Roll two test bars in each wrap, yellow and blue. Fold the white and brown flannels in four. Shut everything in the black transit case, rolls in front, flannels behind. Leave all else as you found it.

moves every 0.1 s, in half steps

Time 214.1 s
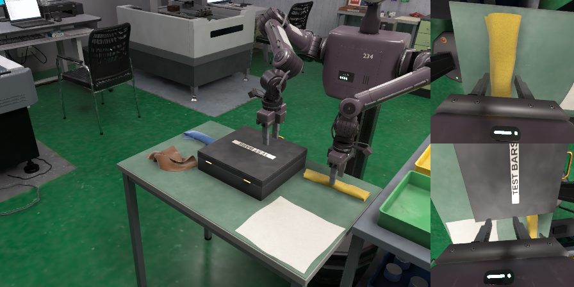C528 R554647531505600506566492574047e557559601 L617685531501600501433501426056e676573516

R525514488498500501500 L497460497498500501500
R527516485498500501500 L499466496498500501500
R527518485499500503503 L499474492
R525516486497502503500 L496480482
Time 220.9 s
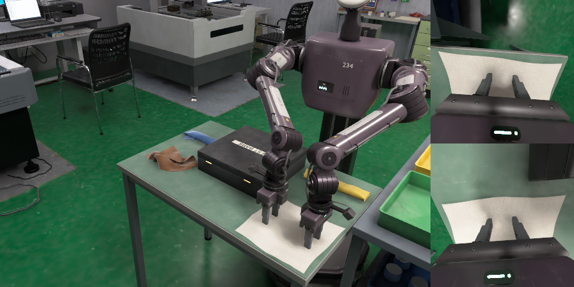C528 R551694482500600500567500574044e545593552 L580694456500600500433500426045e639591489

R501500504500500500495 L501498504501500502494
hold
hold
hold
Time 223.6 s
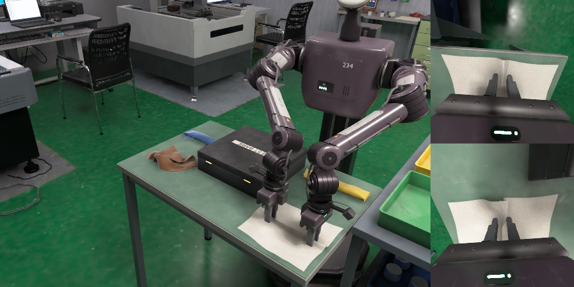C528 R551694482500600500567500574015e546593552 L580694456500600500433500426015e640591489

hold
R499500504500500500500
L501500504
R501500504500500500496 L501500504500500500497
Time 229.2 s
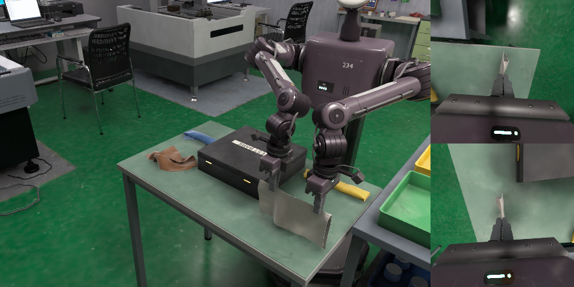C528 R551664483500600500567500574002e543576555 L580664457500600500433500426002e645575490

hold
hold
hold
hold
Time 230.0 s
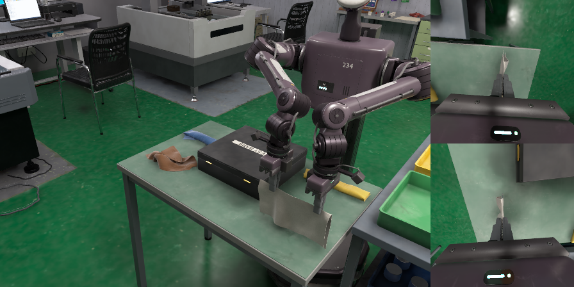C528 R551664483500600500567500574002e543576555 L580664457500600500433500426002e645575490

R505508509497500503500e495498504 L507508508497500503500e510498497
R508510512495500504500 L508510512495500504500
R509512514493500504500 L511510513494500506500
R512514517494500506500 L511514515494500506500
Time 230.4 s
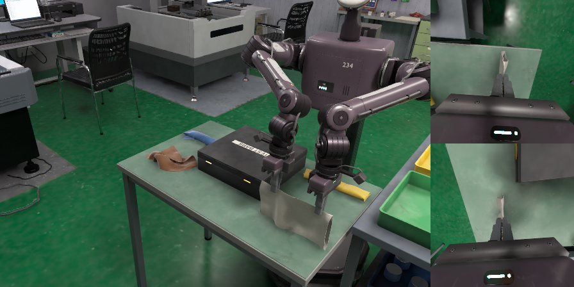C528 R552667485496600496567505574002e540575557 L582667459496600496433495426002e650575488

R512514517492500507500 L514516517494500506500
R514514517492500507500 L514514518492500507500
R516516518490500507500 L514514518490500509500
R517516522490500509500 L517516520489500510500
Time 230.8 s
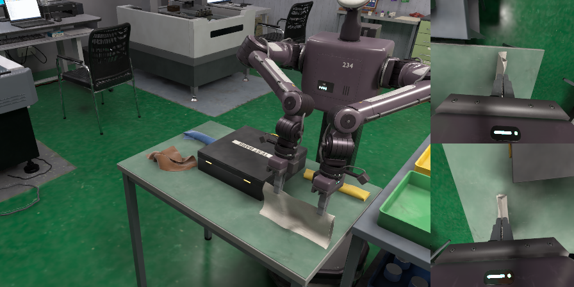C528 R556670488490599489566514574002e536575560 L585671462490599489434486427002e658576486

R517516522489500510500 L519516521489500510500
R518516524489500510500 L518516524489500510500
R518518524489500510500 L518518524489500510500
R518518524487500511500 L521518525489500510500
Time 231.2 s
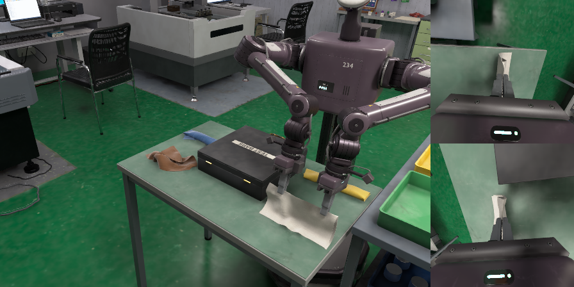C528 R560674493483597481565526572002e534576561 L589675467483597481435474428002e668577484

R518518524489500510500 L520518523489500512500
R520518523489500510500 L518518524489500512500
R521518525489500510500e511506490 L518520524489500510500
R519520525489500510500e513504489 L521520525489500510500
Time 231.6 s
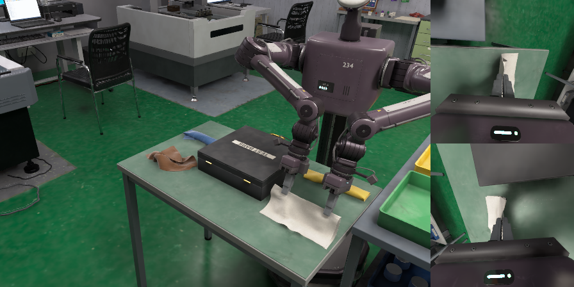C528 R564679498475593472562537569002e535577561 L593679471475593473438463431002e676580484

R518520524489500510500 L521520525489500510500
R521520525489500510500 L519520525489500510500
R519520525490500509500 L518518524490500509500e519514500
R517518522490500509500 L517518522490500507500e517512501
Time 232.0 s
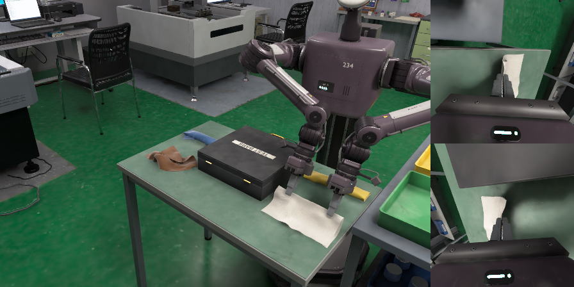C528 R568684502469588465559547566002e538579558 L597684476468588465441453434002e682584484

R515516520492500509500 L517516522492500507500e521526500
R516516522494500506500 L517516522494500506500e528532502
R517516520493500504500 L515514520494500506500e523528501
R517514520493500504500 L514514518494500506500
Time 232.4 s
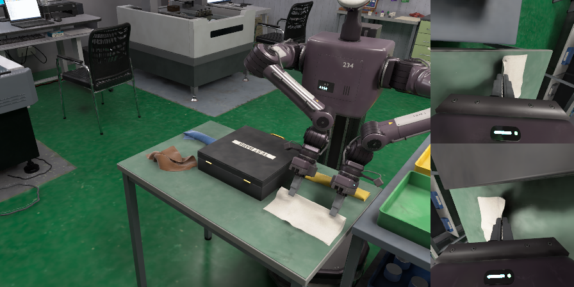C528 R572687506465585461557553563002e542581554 L601687480464585461443447437002e687589484

R515514520494500506500 L514514518493500504500e520526504
R512514519496500506500 L514512518495500504500e523528507
R511510515495500504500 L512510517495500504500e520524504
R508506512 L508506512497500503500
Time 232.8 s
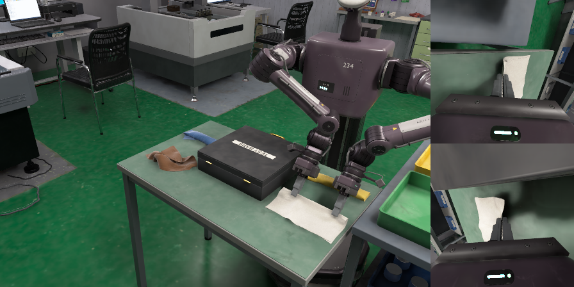C528 R575690509462582457555557561002e547584552 L604690484462582458445443439002e692594485

R505504509 L505504509
R502502506
L501500502498500501500
hold
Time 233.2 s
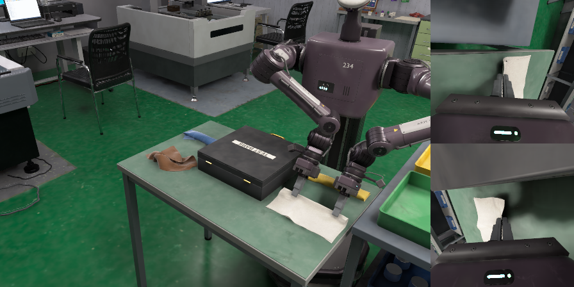C528 R575691510462582457555557561002e547585551 L605691484462582457445442439002e693595485

hold
hold
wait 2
L496498501
R499498503499500503500
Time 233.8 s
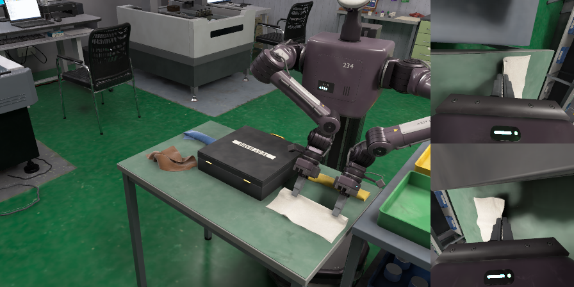C528 R575691510462582457555557561002e547585551 L604691484461582457446442439002e693595485

L499498503
hold
hold
R501498504501500497510 L501498502502500499510
R501498504501500497512 L501496504501500497512
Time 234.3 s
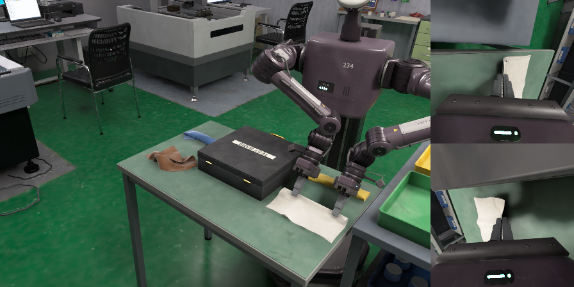C528 R576691510462582458555557561002e548585551 L604691484462582458445443439002e693595485

R501498504503500497500 L501496504503500497500
R501498504505500496513 L501498504505500496513
R504498505504500494500 L502500506504500494500
R505500509506500494500 L503500510506500494500
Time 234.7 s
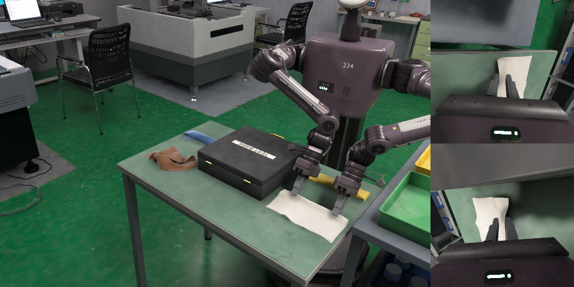C528 R576690511464585460557553563015e546585552 L605691484464585460444447437015e692594485

R506500511508500493500 L504500511508500493500
R508500512510500491500 L507500515510500491500
R509502516511500490500 L507500517510500491500
R510502518511500490500 L507500517511500490500
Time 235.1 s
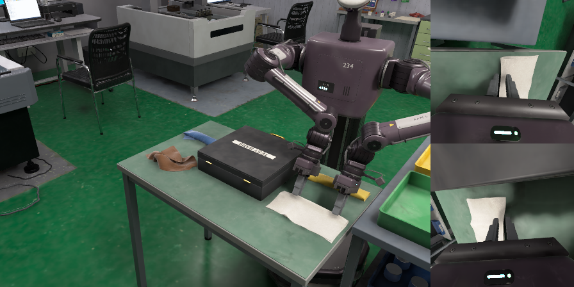C528 R578691513470589467560545566015e542585554 L606691487469589466441455434015e689593484

R509500516511500490500e484494509 L510500518511500488500
R509500516509500489500 L510500518511500488500
R511500515509500489500 L507500517511500490500
R512500517511500490500 L509500516511500490500
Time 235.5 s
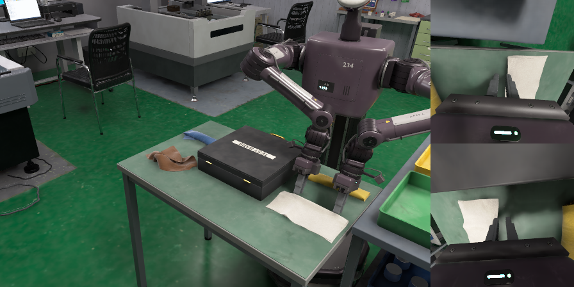C528 R580691516477594474563534570015e539584556 L608691490477594475437466430015e686592484

R509498516511500490500 L510498518510500491500
R509498516510500491500 L510496518510500491500
R509496516510500491500 L509494516510500491500
R507494515510500493504 L509494514510500491504
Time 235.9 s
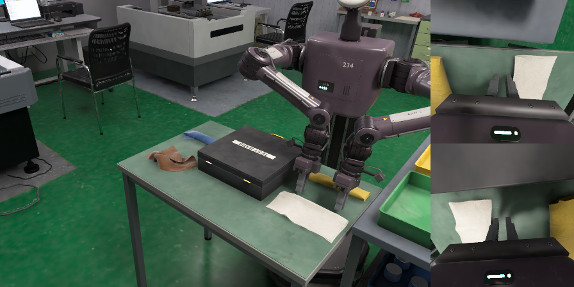C528 R582691519484597482565524572015e536585558 L610691494484597482435476428015e684591483

R504488513508500493500 L506488513508500493500
R504480511506500494509 L506480511506500494509
R504470511506500494500 L503470510506500494500
R502462512506500494506 L501462510506500494515
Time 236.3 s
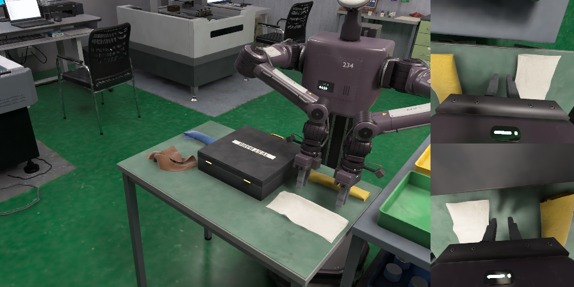C528 R583687521489599488566516573024e534583560 L612687496489599488434483427024e684589483

R499458511506500494500 L502458508506500494500e494474502
R499458509506500494504e492476513 L500458506506500494504
R497456505506500494500 L497456505506500494500
R492454502506500494505 L497454503506500494505
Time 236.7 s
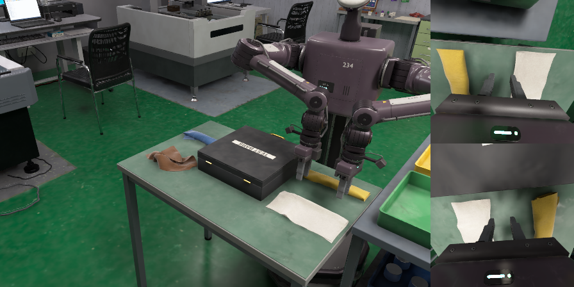C528 R583678523494600492566510574034e531578563 L612678497493600493434490426034e683584484

R490452501506500494500 L494450500506500494500e485464505
R487450500507500496503e493464519 L489448497506500494503e479452507
R487450498507500496500e497462518 L488450495506500494500e480452509
R487454498505500496500e495474516 L490456495504500494500e480458509
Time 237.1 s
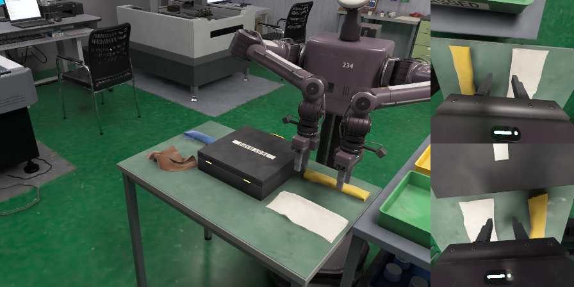C528 R580667522498600498567503574042e529571567 L610667496498600498433497426042e680574485

R491466499503500497500e497480511 L492468496503500497500e484464509
R494480500503500497500e501480508 L494478500503500497500e488474508
R496490501 L498488501
R499496503500500500503 L500496500500500500503
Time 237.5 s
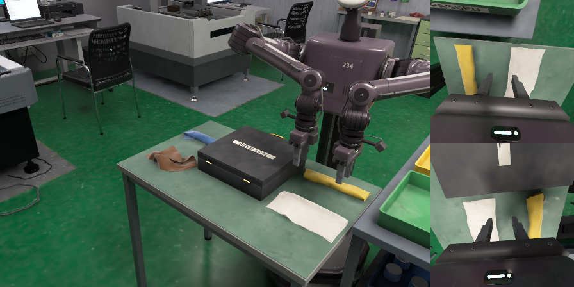C528 R579662522500600500567500575042e529567570 L608662495500600500433500425042e678569487

hold
hold
hold
R501500502500500500503 L499498504
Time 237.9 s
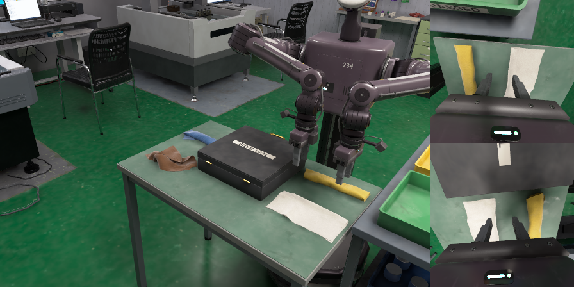C528 R579662522500600500567500575045e529567570 L609662495500600500433500425045e678569487

hold
R499498503
R499498503
hold
hold
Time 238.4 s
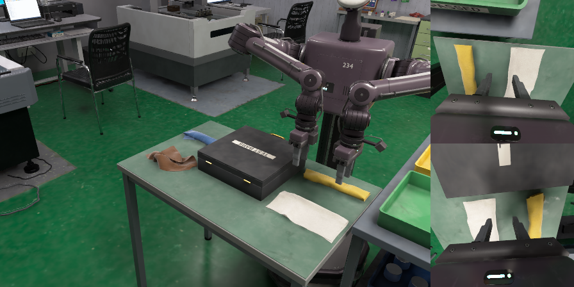C528 R579662521500600500567500575045e529567570 L608662495500600500433500426045e678569487

B500497498
B501489492
B501478483
B502467474
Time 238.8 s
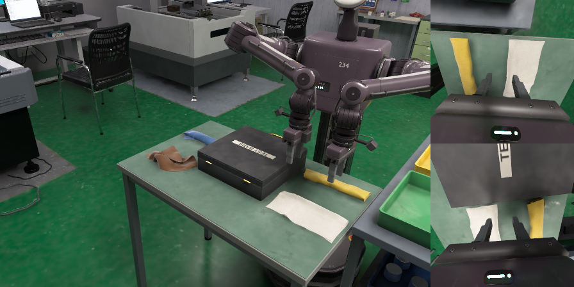C528 R571662526499600500569500572045e524567575 L600662498499600500431500428045e671569488

B502456466
B502448460
B502442456
B502438452
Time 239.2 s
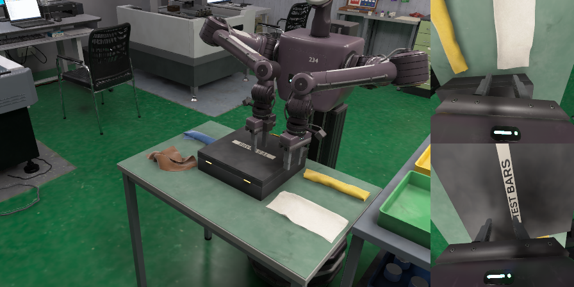C528 R541662548500600500578500563045e503567600 L566662517500600500422500437045e638569496

B501435450
B501436450
B501438452
B502442455
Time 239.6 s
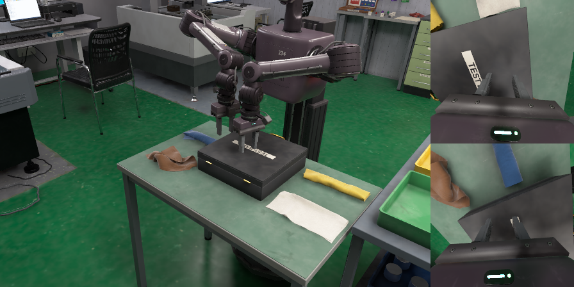C528 R511662579500600500586500550045e480567636 L531662544500600500414500450045e599569513

B502448460
B502456465
B501466473
B501476481
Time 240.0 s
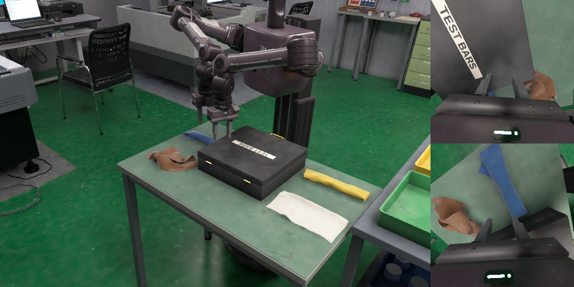C528 R493662601500600499591500542045e468567663 L510662565500600500409500458045e573569528

B501487490
hold
hold
hold
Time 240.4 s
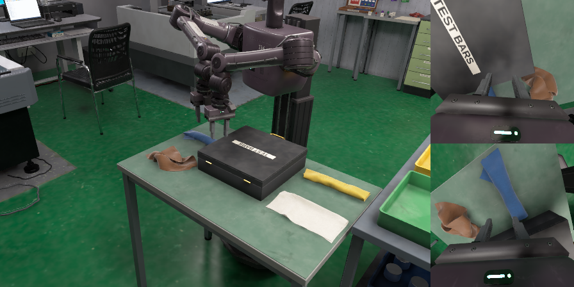C528 R493662602500600500591500541045e466567667 L508662566500600500409500459045e569569531

hold
hold
R479502500500502500497
R460504494500506500500
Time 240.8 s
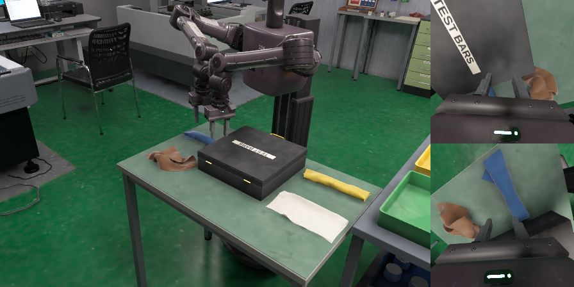C528 R489662602500600500592500540045e466567667 L508662566500600500409500459045e568569531

R449506491500508500500
R442508489500508500500
R438508489498510501497
R434510490498510501500
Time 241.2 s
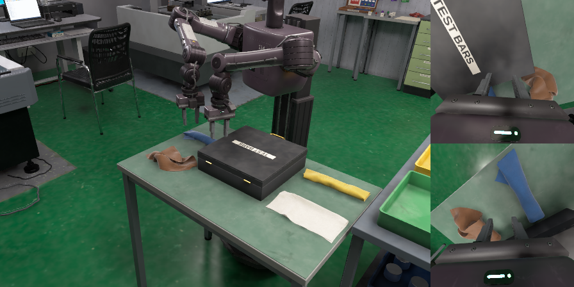C528 R476664599500600500594500533041e465569668 L508662566500600500409500459045e568569531

R433512488500510500500e499508492
R434512485500510500500e503508484
R438512484501510502500
R443512485498510501497
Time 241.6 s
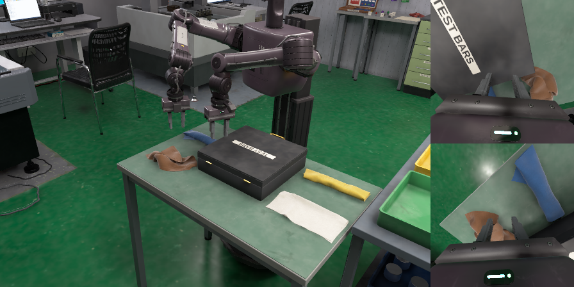C528 R462667596500600500597500526038e465571666 L508662566500600500409500459045e568569531

R449512485498510501500
R453514486500510500500
R461516483500508500500
R465518482499508503500
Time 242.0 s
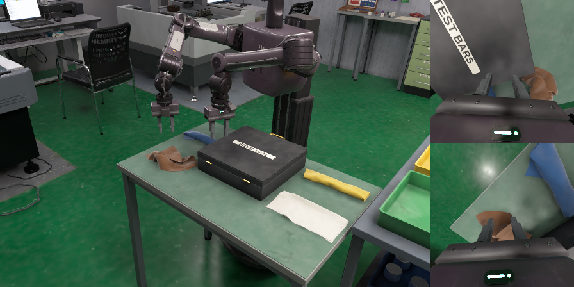C528 R451671592501600500598499519038e466575662 L508662566500600500409500459045e569569531

R467520481499508503500
R467522481500508500500
R469524483500508500500
R471526482498508501497
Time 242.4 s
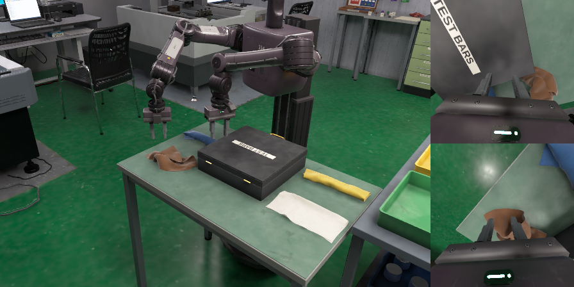C528 R444676587500600500599500513038e468580655 L508662566500600500409500459045e569569531

R474526483498506501500
R474524485501506502500
R479520488501506502497
R484516490498504501500
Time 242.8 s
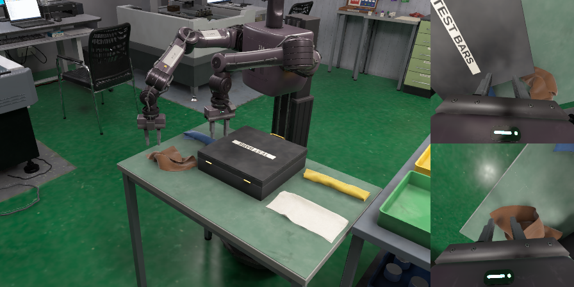C528 R439682583500600500600500509035e471587648 L508662566500600500409500459045e569569531

R488512495498504501500
R493508498
hold
hold
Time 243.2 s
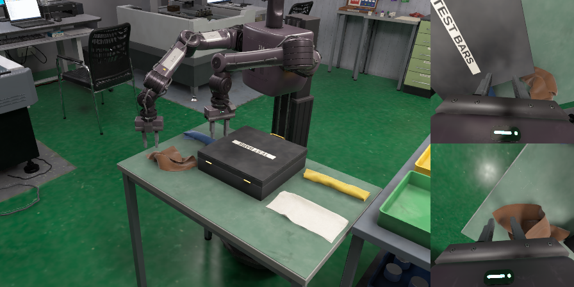C528 R437683582500600500600500507035e473590645 L508662566500600500409500459045e569569531

hold
hold
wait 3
R504508505
R503516503
